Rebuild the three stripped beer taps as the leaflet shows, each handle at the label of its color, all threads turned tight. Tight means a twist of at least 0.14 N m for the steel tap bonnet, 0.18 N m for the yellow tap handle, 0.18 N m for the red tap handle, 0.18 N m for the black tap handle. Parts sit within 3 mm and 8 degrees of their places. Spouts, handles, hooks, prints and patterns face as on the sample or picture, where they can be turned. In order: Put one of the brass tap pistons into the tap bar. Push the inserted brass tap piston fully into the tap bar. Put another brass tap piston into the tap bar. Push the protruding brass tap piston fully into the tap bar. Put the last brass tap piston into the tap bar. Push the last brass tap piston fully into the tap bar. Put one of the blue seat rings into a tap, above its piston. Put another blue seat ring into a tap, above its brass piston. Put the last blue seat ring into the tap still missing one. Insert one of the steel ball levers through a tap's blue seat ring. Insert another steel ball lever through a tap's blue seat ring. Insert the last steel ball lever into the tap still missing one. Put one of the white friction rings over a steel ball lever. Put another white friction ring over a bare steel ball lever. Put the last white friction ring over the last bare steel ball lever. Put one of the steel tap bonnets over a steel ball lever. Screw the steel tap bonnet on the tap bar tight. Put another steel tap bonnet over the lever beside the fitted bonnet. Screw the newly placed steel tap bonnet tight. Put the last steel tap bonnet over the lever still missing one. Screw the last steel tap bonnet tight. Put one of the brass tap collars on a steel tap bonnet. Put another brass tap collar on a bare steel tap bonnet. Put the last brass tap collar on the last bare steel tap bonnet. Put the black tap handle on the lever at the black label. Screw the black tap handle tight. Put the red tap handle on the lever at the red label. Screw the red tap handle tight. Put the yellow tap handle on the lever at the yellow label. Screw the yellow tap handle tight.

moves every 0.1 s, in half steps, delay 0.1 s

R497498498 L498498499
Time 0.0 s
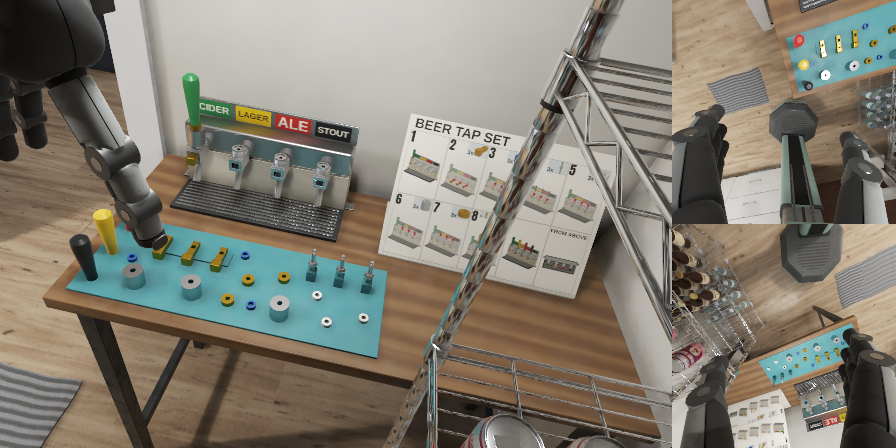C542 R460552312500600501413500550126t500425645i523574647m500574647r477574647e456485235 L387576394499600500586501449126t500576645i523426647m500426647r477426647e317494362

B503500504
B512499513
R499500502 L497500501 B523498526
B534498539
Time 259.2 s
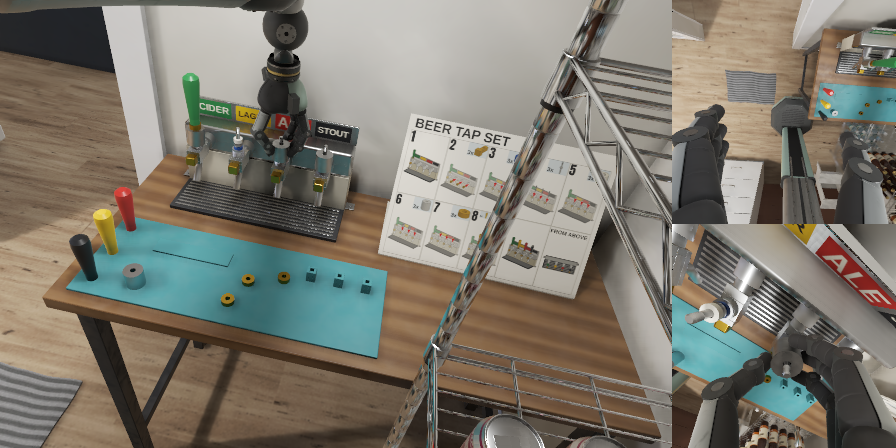C542 R486624445499600500590501543029t500479645i523514645m500526647r477513645e484529375 L357535439499600499599501483126t500576645i523426647m500426647r477426647e301452386

R498498496t500506498i500502501m500489498r500502501
Rt500505499i500503501m500490498r500503501
Rt500502500m500493499
R498498496500498500500t500501500i500499500m500498500r500499500
R499498497500496500500t500501500m500501500
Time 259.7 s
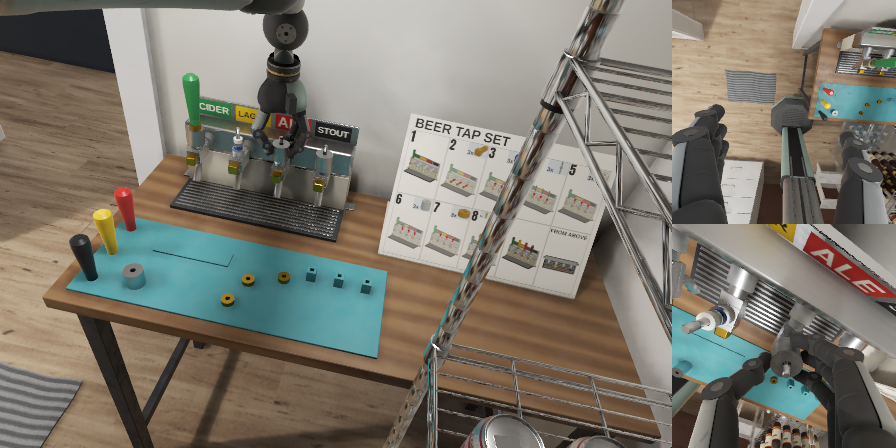C542 R486624445499600500591501541030t500478645i523516645m500526647r477515646e484529375 L357535439499600499599501483126t500576645i523426647m500426647r477426647e301452386

R499500497500494500500t500500499i500499499r500499499
R499500497500490500500t500500499i500501499r500501499
R499498497500476500500t500499500m500501500
R499498497500458500500t500497500i500504500m500503500r500504500
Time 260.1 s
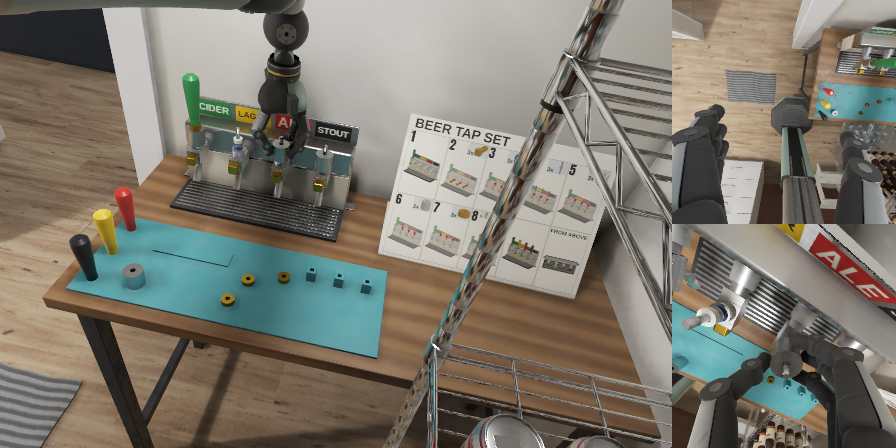C542 R486624445499600499586501550033t500477645i523515644m500527647r477515645e484529376 L356535439499600499599501483126t500576645i523426647m500426647r477426647e301452386

R501498496500430500500t500493499i500509501m500506499r500510501
R501496496500408500500t500492499i500511501r500511501
R499496497499398502500t500494500i500509502m500502500r500510502
R499498497499398502500t500498500m500499500r500506501e484482513
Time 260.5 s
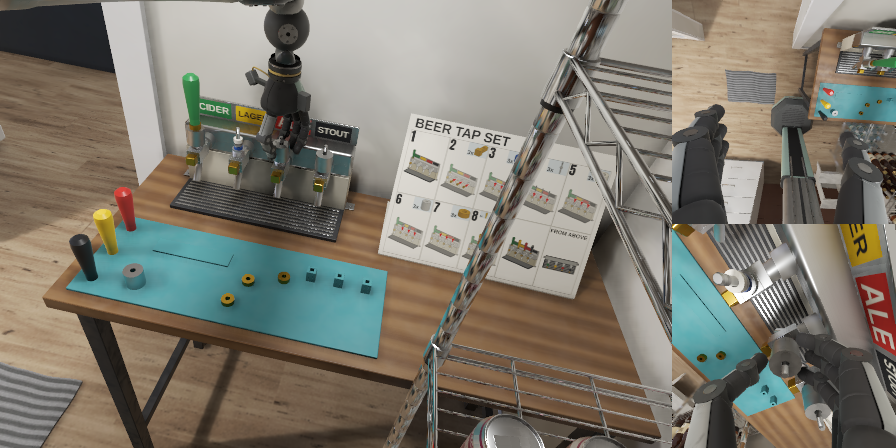C542 R487624445500600499540501592045t500470645i523525646m500532647r477525646e484527376 L357535439499600499599501483126t500576645i523426647m500426647r477426647e301452386

R499496497500396500500i500503501m500498500
R498496496500396500500m500497500
R498498496500396500500
R499498497500396500500
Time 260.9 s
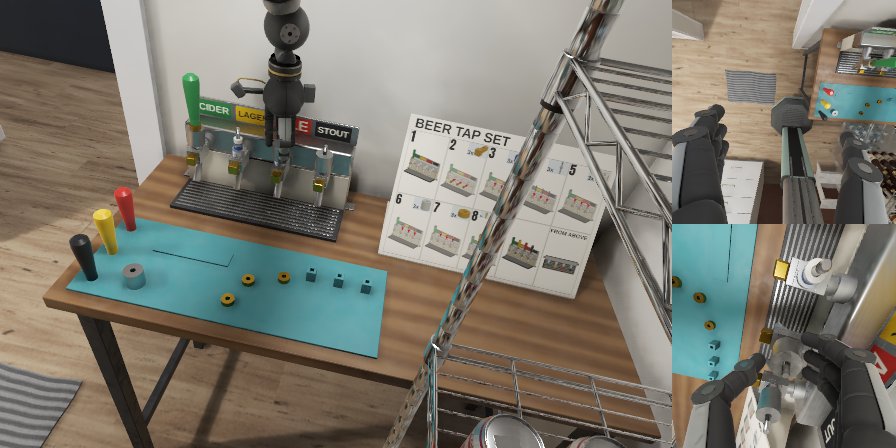C542 R487624445501600499472501596043t500469645i523528647m500530647r477528647e483523377 L357535439499600499599501483126t500576645i523426647m500426647r477426647e301452386

R499496497500398500500
R499498497499394502500
R498498499499396502500e487496508
R498498499500398500500
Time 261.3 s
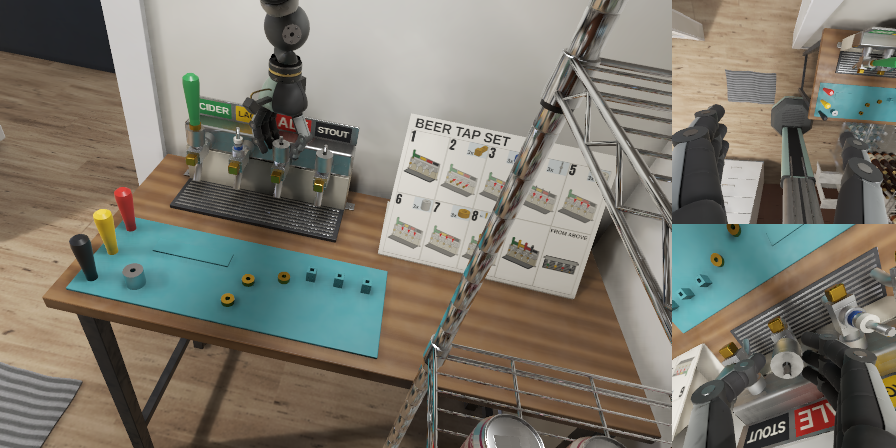C542 R487624445501600499412501548042t500469645i523528647m500529647r477528647e483519377 L357535439499600499599501483126t500576645i523426647m500426647r477426647e301452386

R498496499500396500500e492502504
R497496501500396500500e492508504
R498500496500396500500
R497498498499396502500e492504504
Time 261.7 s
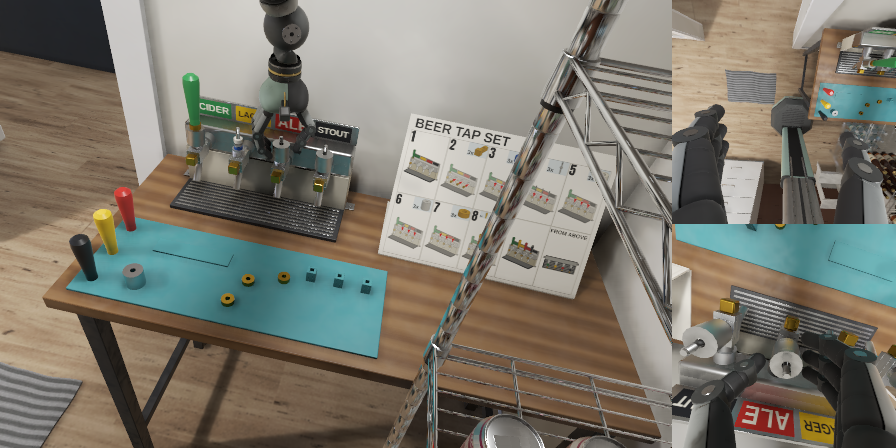C542 R487624446501600501407501463042t500469645i523528647m500529647r477528647e483518378 L357535439499600499599501483126t500576645i523426647m500426647r477426647e301452386

R497496498499396502500e495510504 Le507502505
R497496498500396500500e495512504
R498496499502396501500
R496502495500396500500e493502507
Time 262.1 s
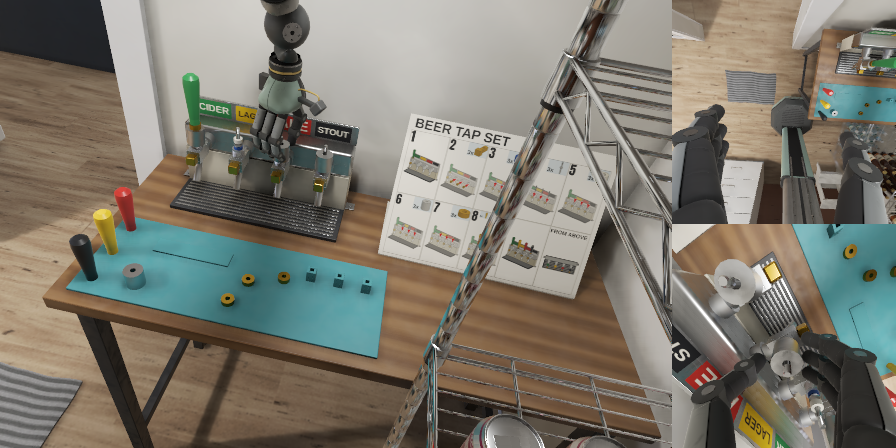C542 R487624446500600501451501413042t500469645i523528647m500529647r477528647e483518377 L357535439499600499599501483126t500576645i523426647m500426647r477426647e301452385

R497496498500394500500e492506504
R496498495499396502500e491510503
R496498495499396502500e490504508
R497496498500396500500e490506508
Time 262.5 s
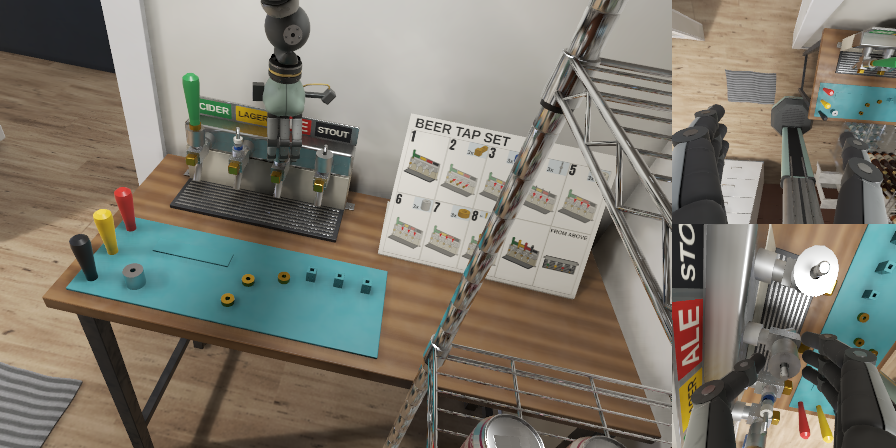C542 R487624446499600500528501404042t500469645i523528647m500529647r477528647e483519377 L357536439499600499599501483126t500576645i523426647m500426647r477426647e301452386

R497496498500396500500
R496498495500396500500e492508504
R496496495502396501500
R500500493499402502500
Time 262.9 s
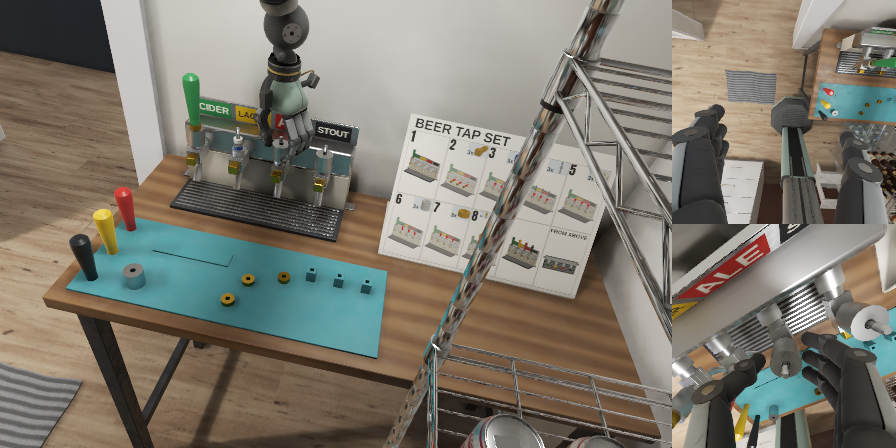C542 R486624446499600500587501451042t500469645i523528647m500529647r477528647e483518378 L357535439499600499599501483126t500576645i523426647m500426647r477426647e301452386

R499496497500438500500
hold
R498498496500498500500
hold
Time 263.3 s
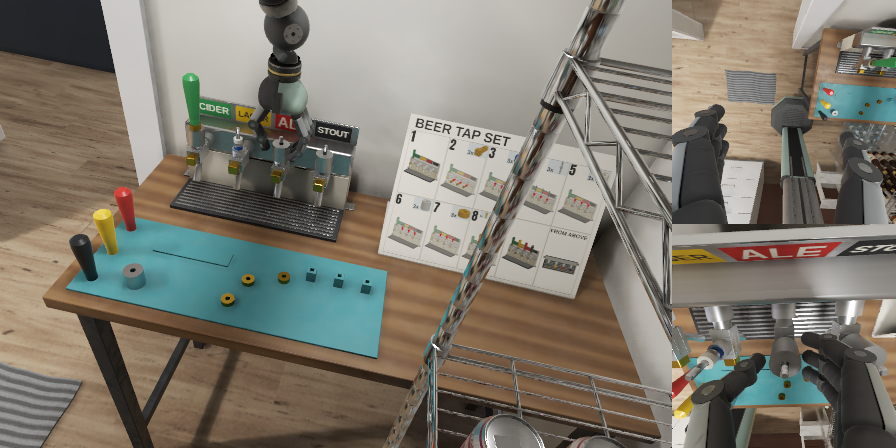C542 R487624445499600500599501487042t500469645i523528647m500529647r477528647e482516378 L357535439499600499599501483126t500576645i523426647m500426647r477426647e301452386

Rt500501500i500498500m500498500r500498500
Rt500505500i500495500m500494500r500495500
Rt500508500
R497496498500502500500i500495500m500494500r500495500
R497496498500504500500i500495500m500498500r500495500
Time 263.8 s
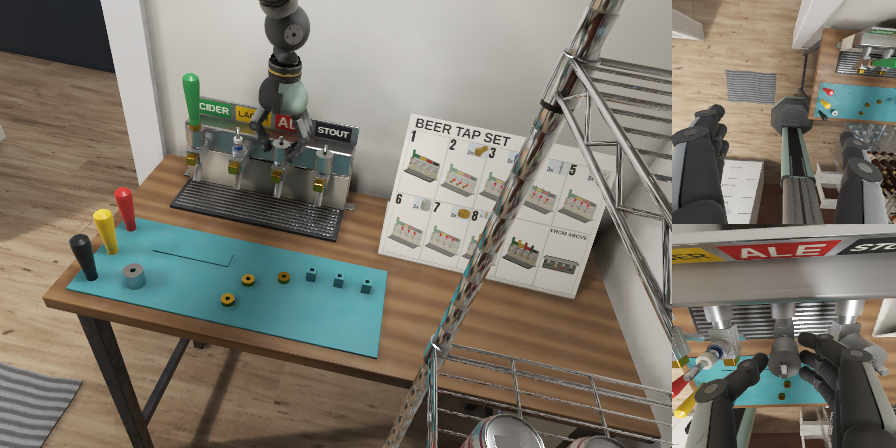C542 R487624445499600500599501486032t500475645i523523647m500525647r477523646e482517378 L357535439499600499599501483126t500576645i523426647m500426647r477426647e301452386

R497498498500508500500t500499500i500495500m500499499r500495500
R497498498500516500500t500504499i500499500m500496499r500499500
R497498498500532500500t500511497i500497499m500492498r500497499
R496498499501550498500t500518494i500494498m500488497r500494498
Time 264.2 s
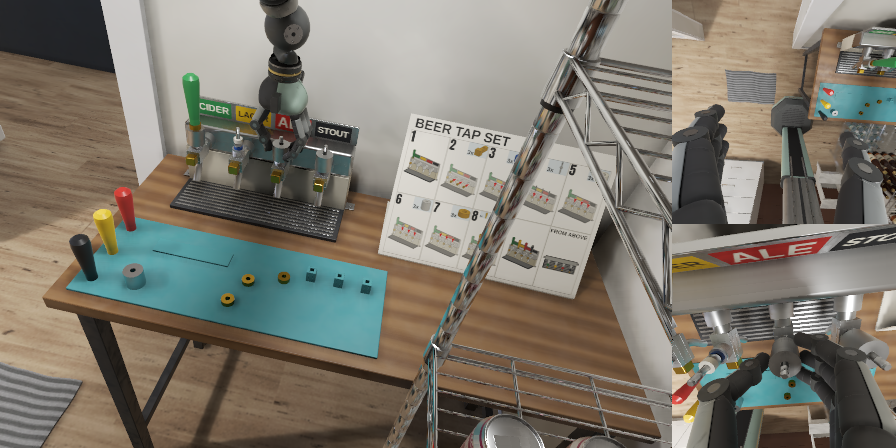C542 R486624445499600500596501473030t500477645i523520646m500525647r477520646e482518378 L357535439499600499599501483126t500576645i523426647m500426647r477426647e301452386

R497498498501572498500t500517493i500493497m500487496r500493497
R498498499501594498500t500517494i500493498m500484496r500493498
R501498498500602500500m500482495
R501496498500602500500m500481495
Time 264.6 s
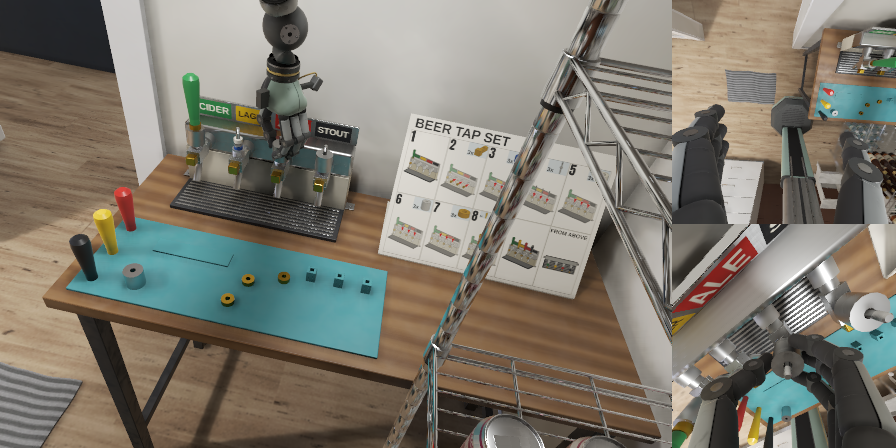C542 R486624446499600500561501421028t500480644i523513644m500526647r477512644e483522377 L356535439499600499599501483126t500576645i523426647m500426647r477426647e301452386

R502498497501604498500
R502498497501604498500t500514495i500499500m500482495r500500501
R502498497501604498500t500513496m500483496
R501498496501602498500t500511496i500501500m500485496r500501500
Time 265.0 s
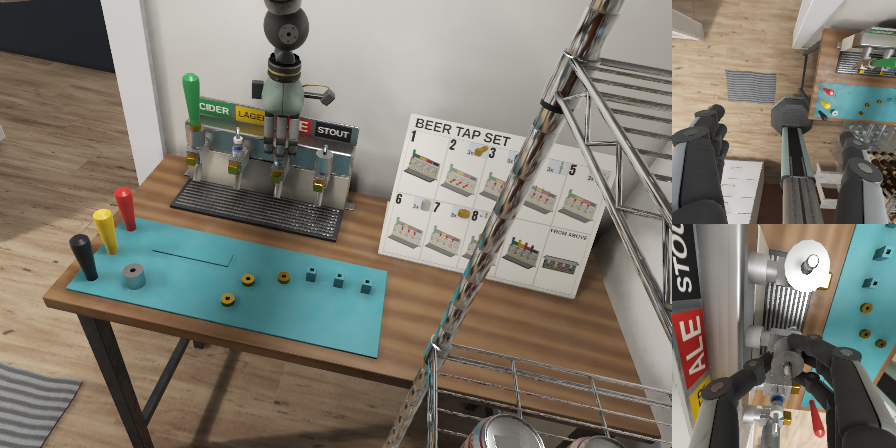C542 R487624446500600501487501401028t500480644i523513644m500526647r477512645e483526376 L356535439499600499599501483126t500576645i523426647m500426647r477426647e301452386

R501498496502602501500t500510496m500486497r500501500
R501498496502604501500t500509497i500501500m500487497r500503500
R500498493501602498500t500508497e494506505
R500498493499604497500m500485496e489500509
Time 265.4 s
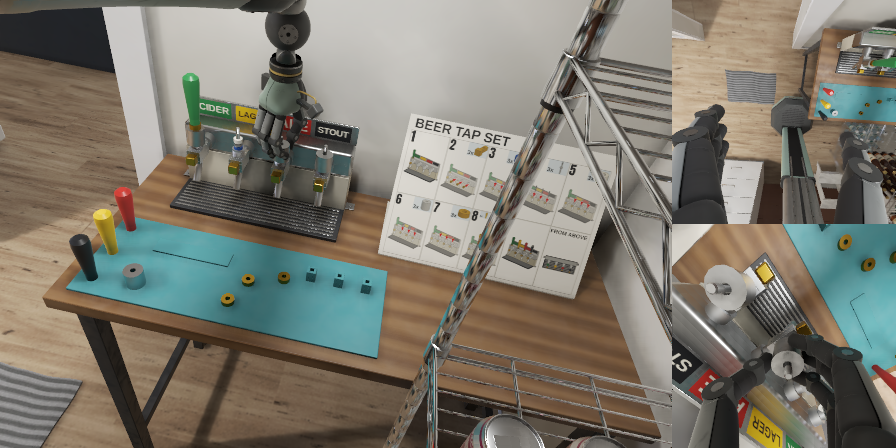C542 R488624446500600501428501431029t500480644i523514644m500526647r477513644e484529376 L357535439499600499599501483126t500576645i523426647m500426647r477426647e301452386

R499498494500604500500e490496508
R499498494501604498500
R499498494501602498500t500511496m500485496r500499500e491500506
R497498493500602500500t500512496i500499500r500498500e489496505
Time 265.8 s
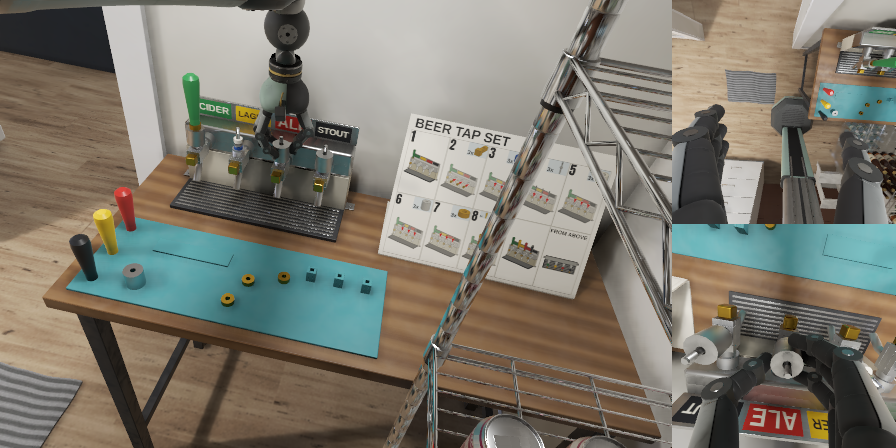C542 R488624445501600500400501502029t500479644i523514644m500526647r477515645e484528376 L356535439499600499599501483126t500576645i523426647m500426647r477426647e301453386

R497498493500604500500m500484496
R497498493501604498500e494502505
R497498493501602498500e493494510
R496498495501604498500
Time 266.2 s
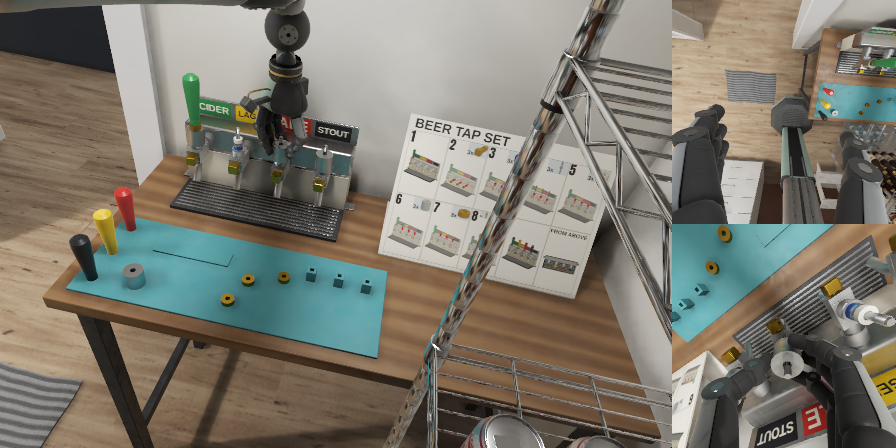C542 R488624445501600500437501577029t500480644i523513645m500526647r477513645e484527375 L357535439499600499599501483126t500576645i523426647m500426647r477426647e301452386

R496498495500604500500t500510497m500486497r500501500e489504509
R496498495500604500500m500485496e489498512
R495498497499604497500t500509497m500486497
R495498497501604498500i500501500m500485496e492502509
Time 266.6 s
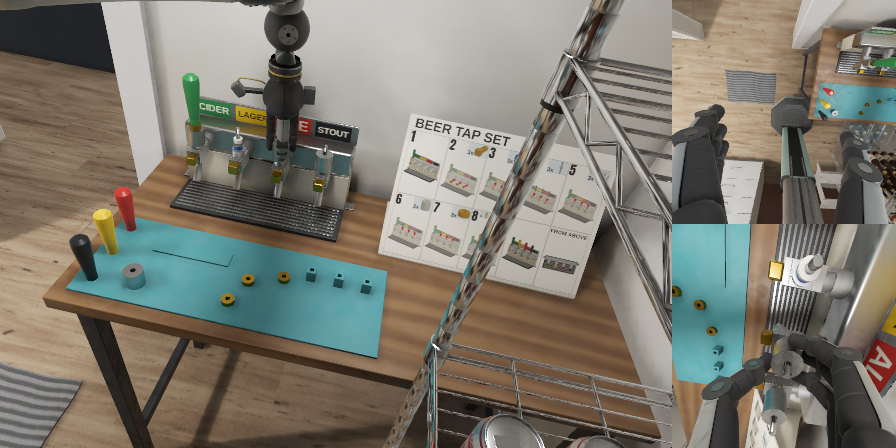C542 R487624444500600499500501600029t500480645i523513645m500526647r477514645e484527376 L357535439499600499599501483126t500576645i523426647m500426647r477426647e301452386

R495498497500604500500t500508497
R497498498500604500500m500486496r500501500
R496498499500602500500
R496498499501594498500t500509497
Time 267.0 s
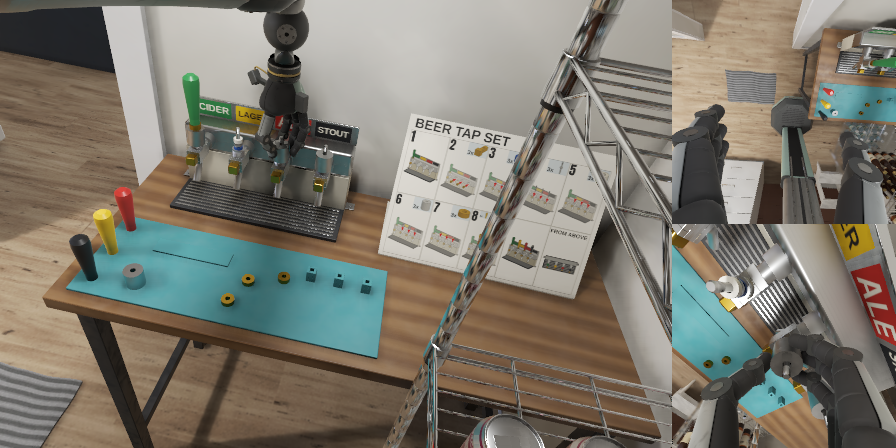C542 R487624445499600499570501571029t500479645i523514645m500525647r477514645e484529376 L357535439499600499599501483126t500576645i523426647m500426647r477426647e301452386

R497498498501560498500t500511496i500499500m500486496r500499500
R498498496500522500500t500512496m500485496
hold
hold
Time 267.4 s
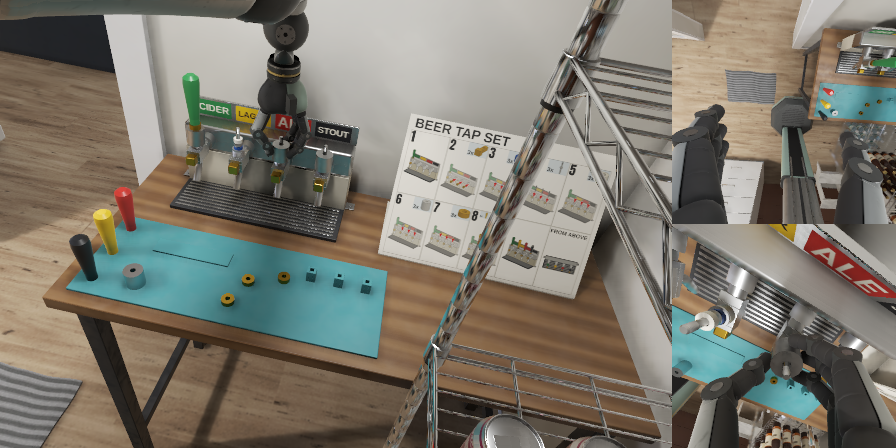C542 R486624445499600499591501541029t500479645i523514645m500525647r477514645e483531375 L357535439499600499599501483126t500576645i523426647m500426647r477426647e301452386

R498498496500498500500t500509497m500489497
R498498496500496500500t500503499m500496499
R499498497500494500500t500499500i500501500m500501500r500501500
R499498497500490500500e491492506
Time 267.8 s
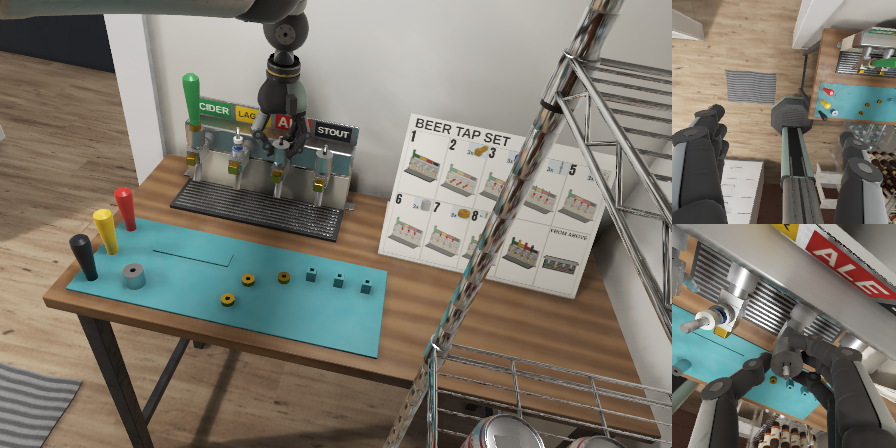C542 R486624445499600499590501543030t500479645i523514645m500526647r477514645e483531375 L357535439499600499599501483126t500576645i523426647m500426647r477426647e301452386

R499498497500476500500t500499500i500502500r500502500
R499498497500458500500t500499500i500502500m500501500r500502500
R499498497500430500500t500497500i500504500m500503500r500504500
R501498496500408500500t500493500i500510501m500506500r500510501
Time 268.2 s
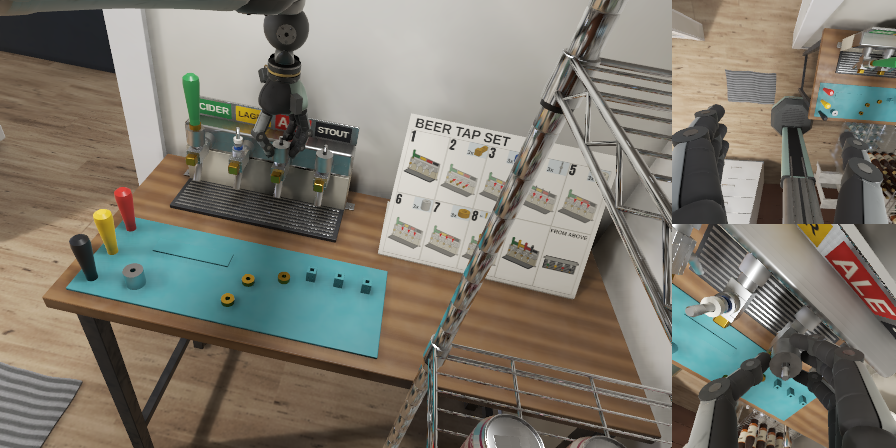C542 R487625445500600499571501570035t500476645i523516645m500528647r477516645e483529376 L356535439499600499599501483126t500576645i523426647m500426647r477426647e301452386

R501496496500398500500t500492499i500511501m500504499r500511501
R501496496499394502500t500495499i500509501m500502499r500509501
R499496497499396502500t500498500m500499499e488482511
R498498496500396500500i500503501m500498500r500503501
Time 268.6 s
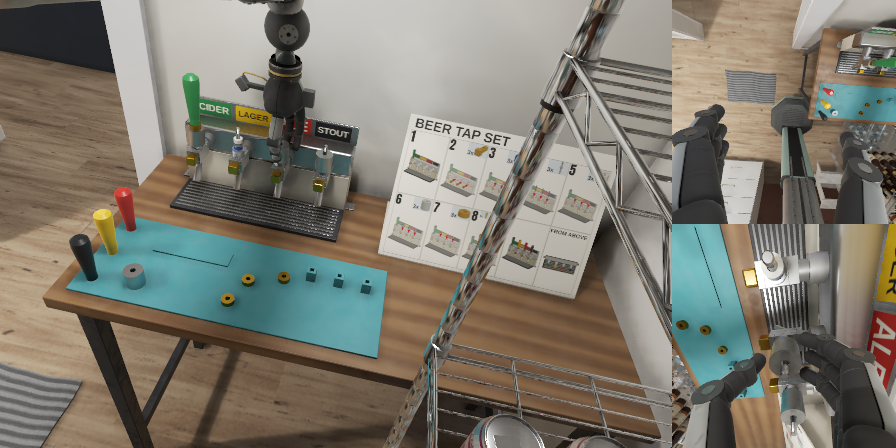C542 R487625445500600499512501599044t500469644i523526646m500531647r477526646e483527376 L357535439499600499599501483126t500576645i523426647m500426647r477426647e301452386

R498498499500396500500m500497500
R499498497499396502500
R499498497499396502500m500499500
R499496497502396501500e493478507
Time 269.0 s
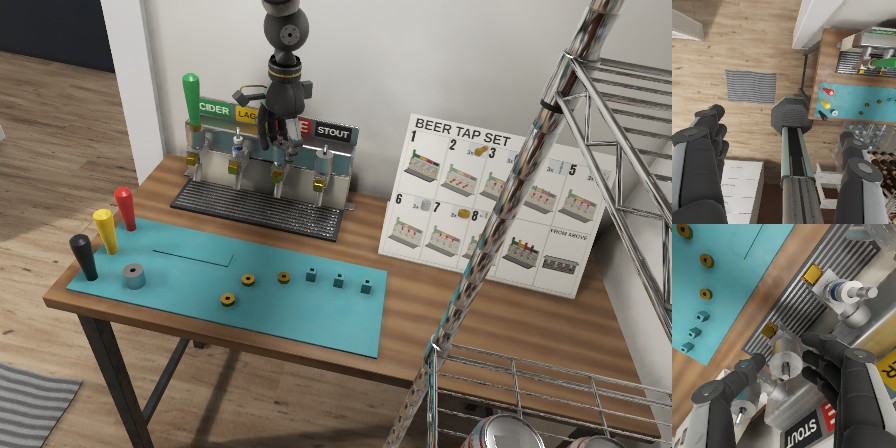C542 R487625445501600499437501578042t500469645i523528647m500529646r477528646e483523377 L357535439499600499599501483126t500576645i523426647m500426647r477426647e301453385

R497498498502398501500
R498496499500396500500e490492508
R497500498498396499500e489506505
R498496499500398500500e496508502
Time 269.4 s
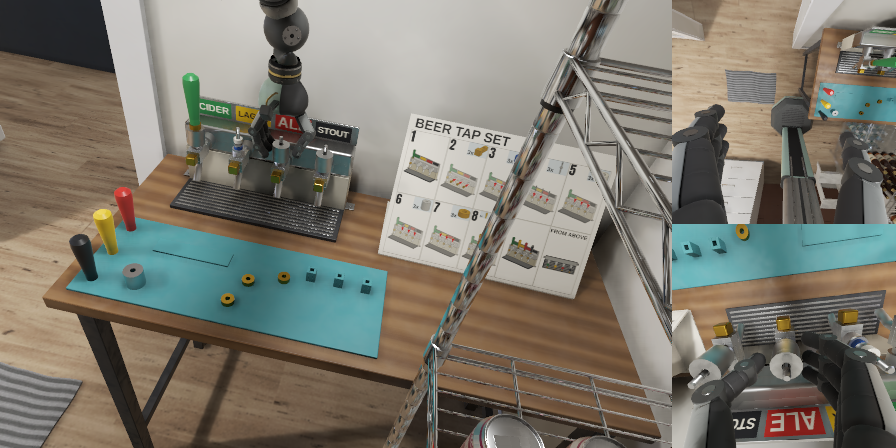C542 R487625445501600500401501511042t500469645i523528647m500529646r477528646e483518378 L356536439499600499599501483126t500576645i523426647m500426647r477426647e301452386

R498496499499396502500
R498498496499396502500e492508504
R496496499500398500500
R498500496500396500500e493506503
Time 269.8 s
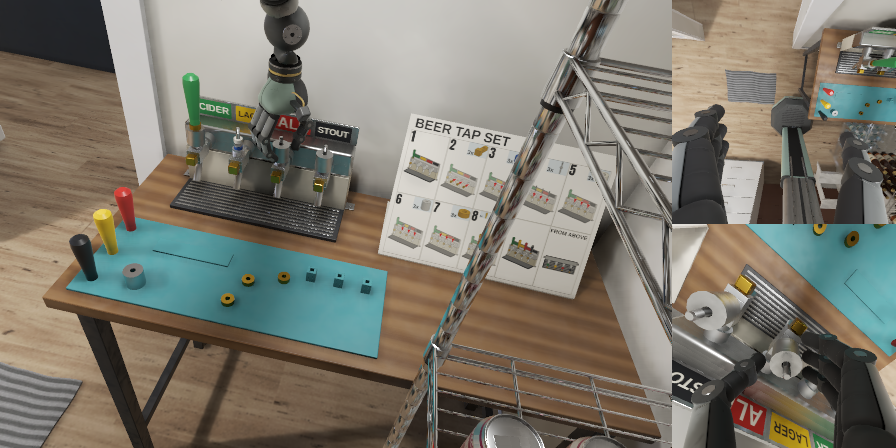C542 R487624446500600500421501438042t500469645i523528647m500529646r477528646e483519378 L357535439499600499599501483126t500576645i523426647m500426647r477426647e301452386

R496496499502394501500e498508503
R496498495499396502500
R496498495500394500500e494504505
R495498497500396500500e493512507
